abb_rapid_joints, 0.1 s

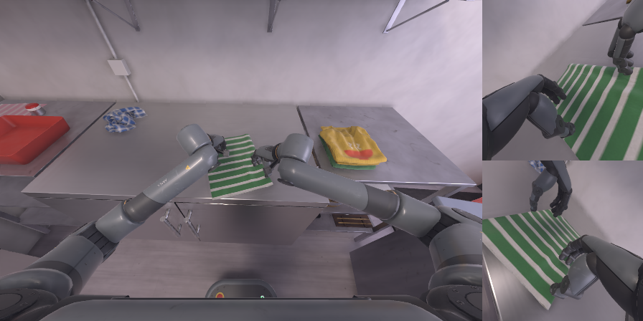R joints 33 55 -51 126 36 -65 42, 521 -81 60, 2 1 -100, 87 50 2, 53, tips 17 12 124, 27 81 125, 6 81 125, -16 81 121. L joints 27 34 -38 117 18 -80 43, 575 90 74, 7 -1 -100, -98 21 -7, 53, tips 17 -13 124, 27 -81 125, 6 -82 125, -16 -82 121. Torso joints 672. Base. Head 0 49. Camera 128 0 554, 66 0 -75, 0 -100 0
T_ROB_R: MoveAbsJ [33.5,55.1,-50.7,126.4,35.5,-65.1,42.4], vmax, fine, tool0;
T_ROB_R: g_MoveTo 52.6;
T_ROB_R: Set_thumb [16.7,12.2,123.5];
T_ROB_R: Set_index [26.7,81.3,124.6];
T_ROB_R: Set_middle [5.6,81.2,124.5];
T_ROB_R: Set_ring [-15.7,81.4,120.9];
T_ROB_L: MoveAbsJ [27.0,34.2,-38.1,116.6,18.1,-79.9,43.0], vmax, fine, tool0;
T_ROB_L: g_MoveTo 52.7;
T_ROB_L: Set_thumb [16.7,-12.5,123.6];
T_ROB_L: Set_index [26.7,-81.2,124.7];
T_ROB_L: Set_middle [5.6,-82.2,124.8];
T_ROB_L: Set_ring [-15.8,-82.4,121.1];
Set_torso [671.7];
Set_base [0.0,0.0,0.0];
Set_head [0.0,48.6];

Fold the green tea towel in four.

T_ROB_R: MoveAbsJ [33.4,54.8,-50.9,126.3,34.8,-66.1,43.6], vmax, fine, tool0;
T_ROB_R: g_MoveTo 52.5;
T_ROB_R: Set_thumb [16.9,12.3,123.5];
T_ROB_R: Set_index [26.8,81.2,124.6];
T_ROB_R: Set_middle [5.6,80.9,124.5];
T_ROB_R: Set_ring [-15.8,81.7,120.9];
T_ROB_L: MoveAbsJ [23.7,33.3,-39.9,121.3,12.9,-86.0,48.9], vmax, fine, tool0;
T_ROB_L: g_MoveTo 53.0;
T_ROB_L: Set_thumb [16.7,-12.8,123.6];
T_ROB_L: Set_index [26.9,-80.9,124.7];
T_ROB_L: Set_middle [5.6,-82.1,124.7];
T_ROB_L: Set_ring [-15.8,-81.8,121.1];
Set_base [-0.1,0.0,0.0];
Set_head [-0.1,48.6];
